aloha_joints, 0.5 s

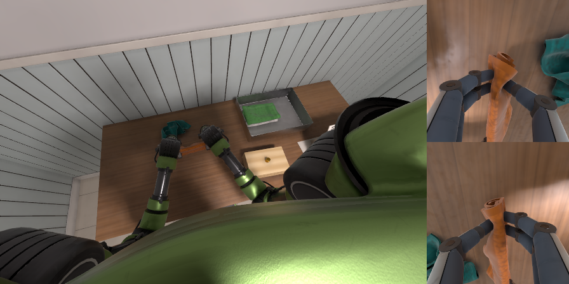R joints -22 -10 114 -15 -67 -157, 448 -101 84, 1 0 -100, -100 0 -1, 11, tips 0 -14 144, 12 14 146, -12 14 146. L joints -27 -8 113 -18 -68 -152, 447 74 84, 2 0 -100, 100 0 2, 10, tips 0 13 144, 12 -14 145, -12 -14 146. Torso joints 741. Base. Camera 91 -19 875, 41 -13 -90, -31 -95 0
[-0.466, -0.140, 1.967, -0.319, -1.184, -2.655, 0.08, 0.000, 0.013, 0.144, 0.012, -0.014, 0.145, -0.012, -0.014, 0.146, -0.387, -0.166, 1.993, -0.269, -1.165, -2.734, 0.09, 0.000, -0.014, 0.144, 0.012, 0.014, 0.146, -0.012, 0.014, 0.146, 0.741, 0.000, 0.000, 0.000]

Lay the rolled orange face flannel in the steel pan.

[-0.512, -0.214, 1.943, -0.456, -0.992, -2.528, 0.10, 0.000, 0.016, 0.145, 0.012, -0.015, 0.146, -0.012, -0.015, 0.147, -0.428, -0.244, 1.970, -0.390, -0.955, -2.618, 0.11, 0.000, -0.016, 0.146, 0.012, 0.015, 0.147, -0.012, 0.015, 0.147, 0.741, 0.000, 0.000, 0.000]
